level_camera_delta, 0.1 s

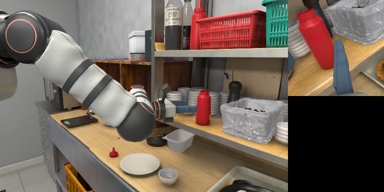R 181 195 721, 99 0 16, 16 1 -99, 80. Camera 464, 0 20 98, 100 0 0

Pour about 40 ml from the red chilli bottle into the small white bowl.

R503500502500500500500
